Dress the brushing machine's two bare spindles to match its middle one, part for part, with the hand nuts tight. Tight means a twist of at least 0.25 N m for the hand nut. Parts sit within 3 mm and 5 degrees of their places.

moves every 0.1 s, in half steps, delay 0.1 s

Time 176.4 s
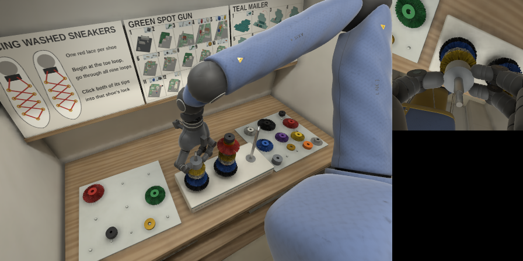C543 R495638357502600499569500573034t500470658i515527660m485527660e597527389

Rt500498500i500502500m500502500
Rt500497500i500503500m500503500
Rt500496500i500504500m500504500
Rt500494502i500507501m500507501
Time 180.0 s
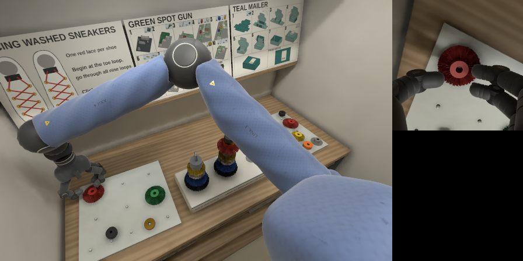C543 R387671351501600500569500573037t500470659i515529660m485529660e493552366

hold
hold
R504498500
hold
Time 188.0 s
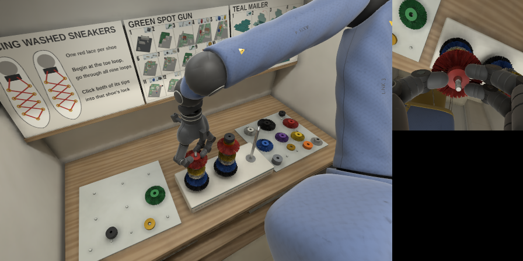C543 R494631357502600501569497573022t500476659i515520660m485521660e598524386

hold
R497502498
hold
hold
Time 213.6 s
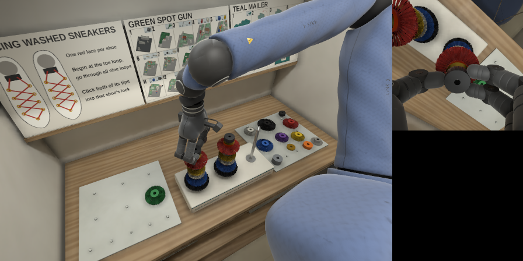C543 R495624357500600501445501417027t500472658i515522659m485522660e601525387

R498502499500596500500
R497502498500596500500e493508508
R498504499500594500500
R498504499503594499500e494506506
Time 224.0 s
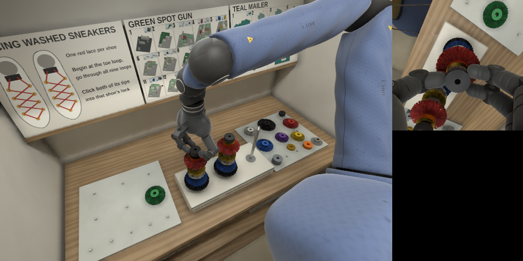C543 R495624357500600500420500560028t500473658i515523660m485523660e600528389

R499500497500472500500t500498500i500502500m500502500
R499500497500444500500t500497500i500503500m500503500e504488489
R498500499500418500500t500496500i500504500m500504500
R499500497499408502500t500496500i500505500m500505500e504490489
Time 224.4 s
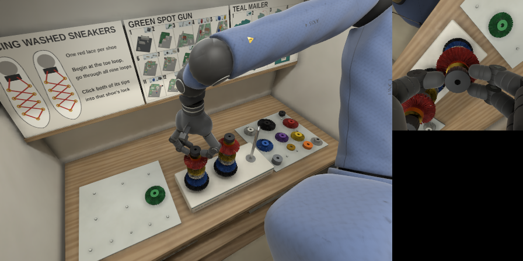C543 R494624357500600500405500532033t500470659i515525660m485526660e602524385

R500502500499406502500
R500500500500406500500t500501500e503490490
R500500500500406500500
R499500497500406500500i500501500e502490488
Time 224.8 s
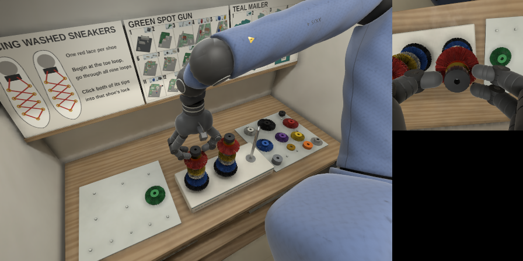C543 R494624357500600500407500463040t500467659i515529660m485530660e602522383

R501500498500406500500
R499500497500406500500e501488487
R498502499500408500500e498498499
R498500499500408500500
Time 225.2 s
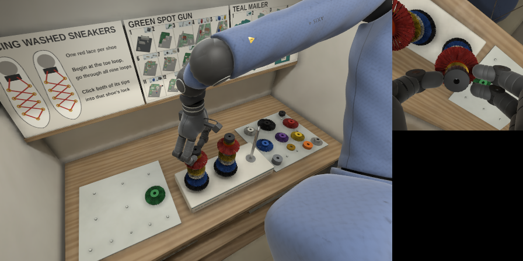C543 R494624357500600500454500411039t500469659i515530660m485530660e603520381

R500500500500408500500
R501500498500408500500e501494494
R499502497500408500500e501490489
R498502499500406500500
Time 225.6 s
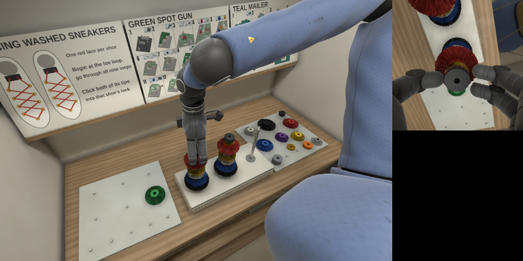C543 R495624357500600500521500402039t500469659i515530660m485530660e603520381

R498500499500406500500e501490489
R500500500500406500500
R501500498500406500500e504490489
R499502497499406502500e503490486
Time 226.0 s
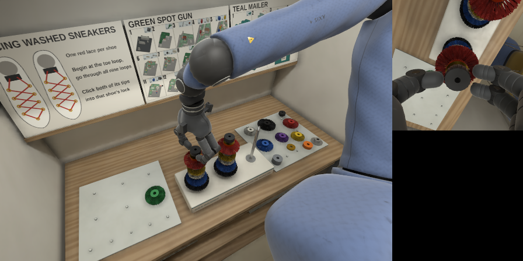C543 R494624357500600500580500440039t500469659i515530660m485530660e603518379

R499500497499406502500
R500500500500406500500e502490488
R500502500500406500500
R498500499500406500500e501490487
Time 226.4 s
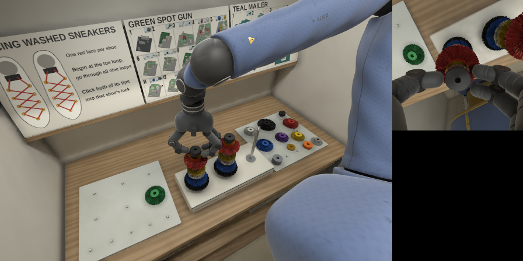C543 R494624357500600500600500507039t500469659i515530660m485530660e604516376

R500500500500406500500
R501500498499406502500e503488486
R499502497499406502500
R500500500500406500500e501490487
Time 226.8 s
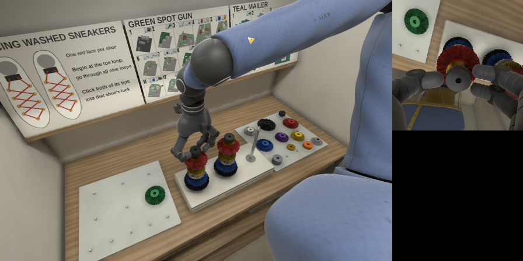C543 R495624357500600500571500571039t500469659i515530660m485530660e604514374

R500502500500406500500
R499500497500406500500e502490485
R499500497500406500500
R498500499500406500500e502488485
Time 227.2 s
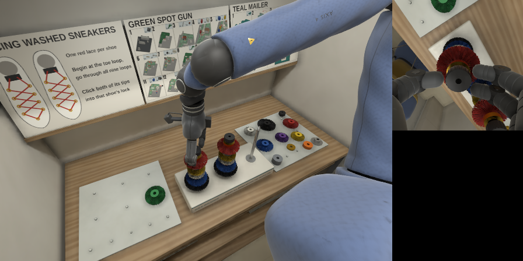C543 R494624357500600500508500600039t500469659i515530660m485530660e604512371

R500502500497408501500
R500500500500436500500e501492489
R500500500500472500500
hold
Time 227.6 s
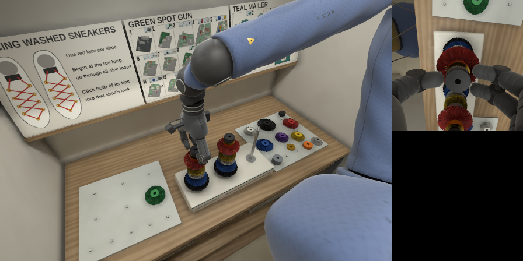C543 R494624357500600500454500589039t500469659i515530660m485530660e604510368

hold
R500502500t500502500i500498500m500498500
R500504500t500505500i500495500m500495500e500512516
Ri500495500m500495500e500512516
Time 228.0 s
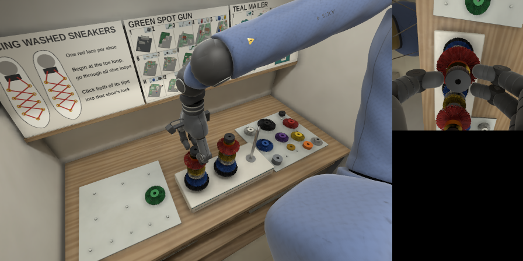C543 R494624357500600500453500588037t500470659i515529660m485530660e604510368

Rt500504500i500495500m500495500
Rt500498500i500495500m500495500
Ri500495500m500495500
Rt500500499i500499499m500498499
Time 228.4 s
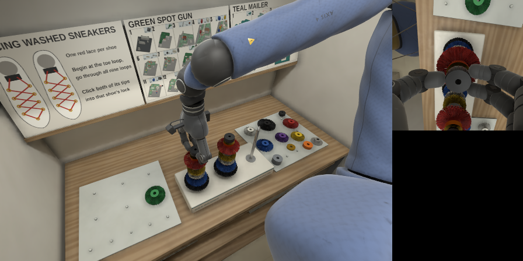C543 R494624357500600500453500588031t500471659i515524660m485524661e604511370

R501502498500502500500t500506497i500497498m500497498
R502502497500510500500t500510496i500495497m500495497e499512518
R501502498500524500500t500510496i500494497m500493497e499516522
R500502500500552500500t500509497i500491497m500491497
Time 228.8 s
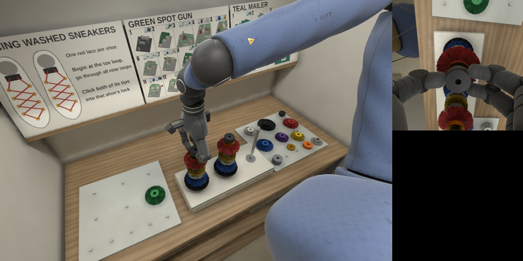C543 R495624357500600500458500591028t500473658i515523660m485524660e604512372

R499500497501580498500m500491497
R501500498501592498500e499508511
R501502498500594500500m500491496
R501502498500596500500e502510513
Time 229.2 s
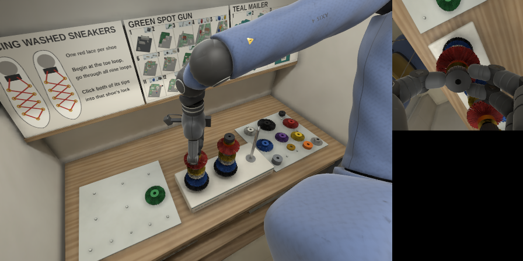C543 R494624357500600500515500599028t500473658i515523660m485524661e604515375

R501502498500596500500
R501502498500594500500e499510511
R501502498500594500500
R502502497500596500500e499510511
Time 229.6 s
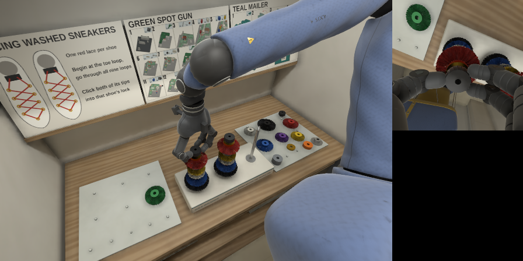C543 R494624357500600500576500565028t500473658i515523660m485523661e603517377

R502502497500596500500
R500502496501594498500e497508510
R500502496501594498500
R500502496500594500500e500508509
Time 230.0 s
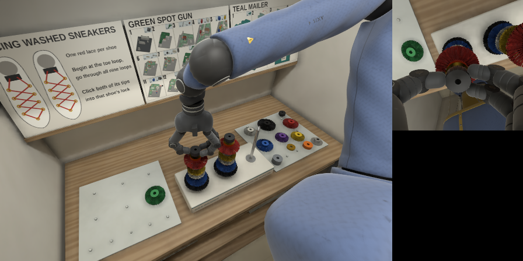C543 R494624357500600500600500498028t500473658i515523660m485523660e603519380

R500502496502594501500
R500502496502594501500
R500502496500592500500e500500500
R500502496500592500500e501492489
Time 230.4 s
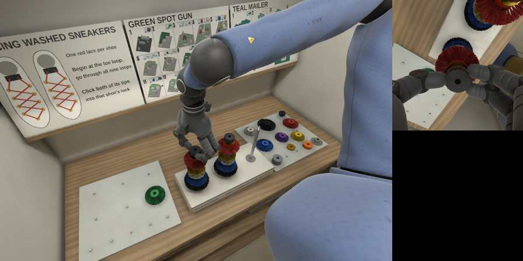C543 R495624357500600500575500434028t500473658i515523660m485523660e603521383

R500502496501594498500
R500502496501594498500e497506505
R498502496500594500500
R498502496502594501500e498508508
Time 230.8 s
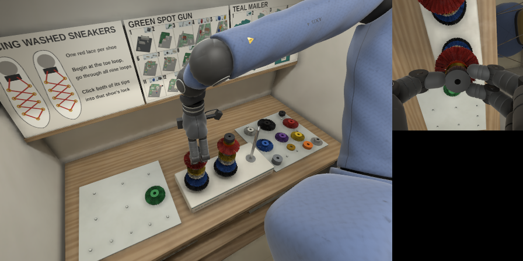C543 R495624357500600500514500401027t500473658i515522660m485523660e603521382

R499502497501594498500
R499502497501594498500e495506509
R499502497500596500500
R499502497500596500500e496506507
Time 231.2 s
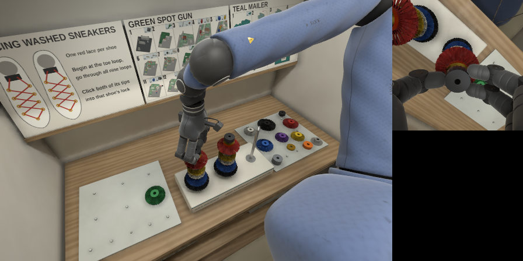C543 R495624357500600500446500416028t500473658i515522660m485523660e602523384

R499502497501594498500
R499502497501594498500e494506506
R499502497501594498500
R499502497501594498500e494506506
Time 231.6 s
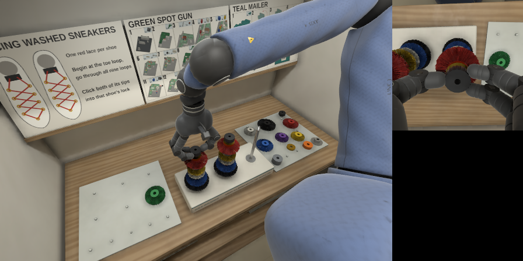C543 R495624357500600500404500472028t500473658i515522660m485523660e602525386

R499502497501594498500
R499502497501594498500e498506508
R499502497501594498500
R499502497501568498500
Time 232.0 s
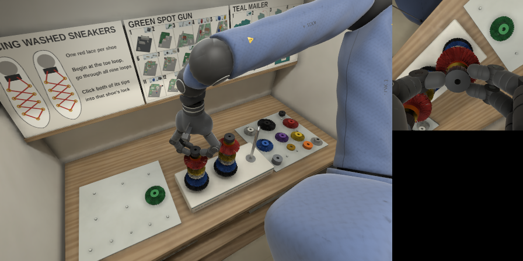C543 R495624357500600500409500541028t500473658i515523660m485523660e601526388

R499502497500528500500
hold
hold
Rt500506498i500494497m500494498e501486487
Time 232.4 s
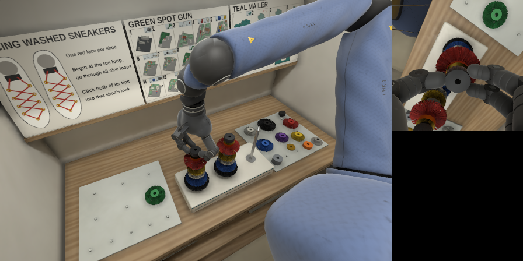C543 R495624357500600500420500560028t500473658i515523660m485523660e601528389

R499500497t500501500i500499500m500499500e504478477
R499500497500488500500t500499500i500501500m500501500e506474473
R499500497500472500500t500497500i500502500m500503500
R499500497500444500500t500496500i500504500m500504500e502488488
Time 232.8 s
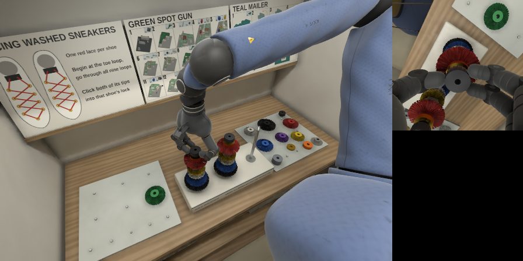C543 R495624357500600500416500554030t500471659i515524661m485524661e602524385

R500502500500420500500t500495500i500506499m500506499
R500500500500408500500i500506500e502490488
R501500498500406500500t500499500i500504500
R499500497500406500500t500501500m500501500e503490490
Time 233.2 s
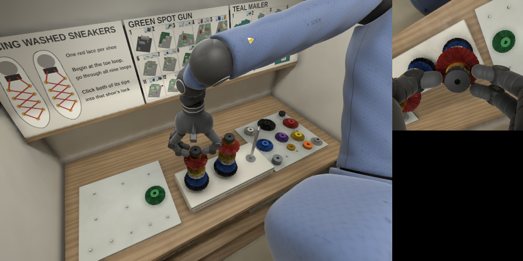C543 R495624357500600500400500498041t500467659i515529660m485530660e602522383

R498500499500406500500t500502500
R498500499500406500500
R500502500500408500500
R501502498500408500500
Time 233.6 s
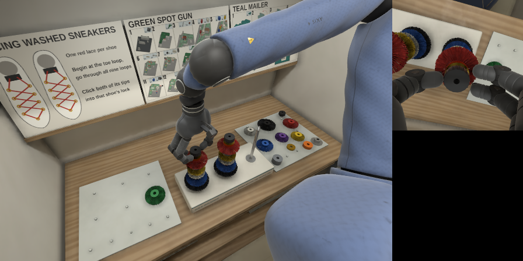C543 R494624357500600500426500433040t500468659i515530660m485530660e602520382

R501500498498408499500
R498500499498408499500e502492492
R498500499499406502500
R499500497499406502500e504490489
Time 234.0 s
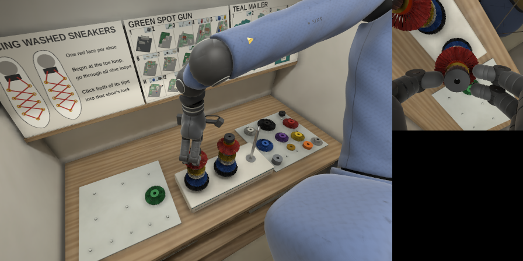C543 R494624357500600500486500401040t500468659i515530660m485530660e603520381

R501500498500406500500
R498502499500406500500e501488487
R498502499500406500500
R500500500500406500500e504490489
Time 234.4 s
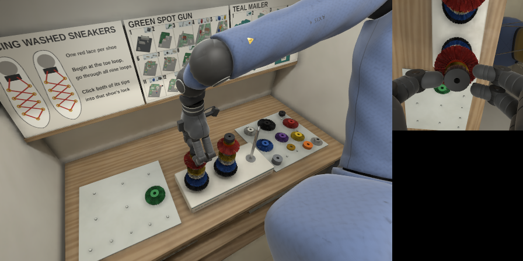C543 R495625357500600500554499416040t500468659i515530660m485530660e603518379

R500500500499406502500
R501500498499406502500e504490489
R501502498500406500500
R499500497502406501500e501488487
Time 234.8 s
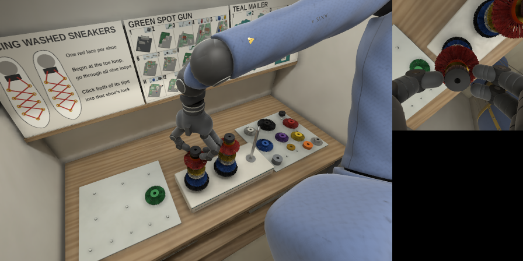C543 R495624357500600500596500472040t500468659i515530660m485530660e604516376

R498500499499406502500
R500500500499406502500e503490486
R500502500500406500500
R499500497500406500500e502490485
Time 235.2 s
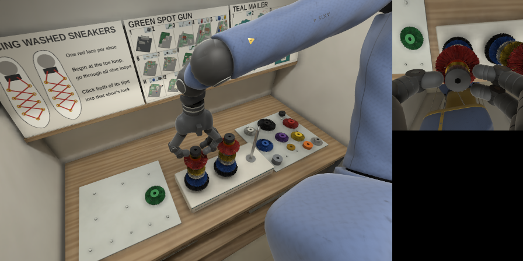C543 R495624357500600500591500542040t500468659i515530660m485530660e604514374

R498500499500406500500
R500500500499406502500e503490486
R500500500499406502500
R501502498500406500500e502490485
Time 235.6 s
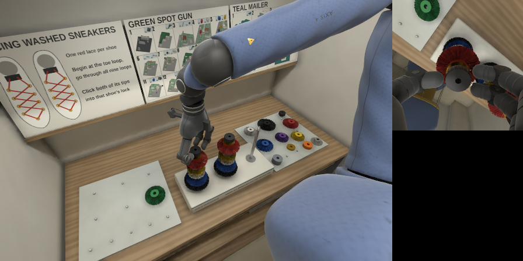C543 R495624357500600500542500591040t500468659i515530660m485530660e604511371

R501502498500406500500
R499500497500406500500e500488484
R500500500500408500500
R500500500500434500500
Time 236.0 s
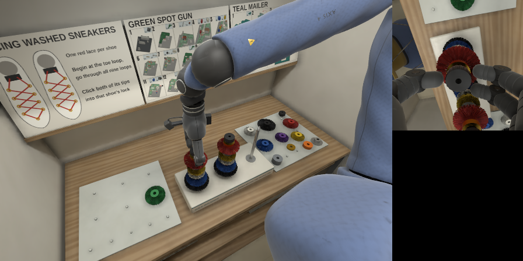C543 R495624357500600500472500596040t500468659i515530660m485530660e604509368

hold
R498502499500496500500
hold
Rt500502500i500498500m500499500
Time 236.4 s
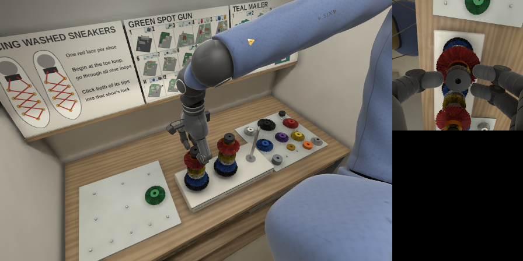C543 R495624357500600500453500588040t500468659i515530660m485530660e604509367

Rt500505500i500495500m500495500
R499502497i500495500e500508512
Rt500504500i500495500m500495500e501510514
Rt500498500i500495500m500495500
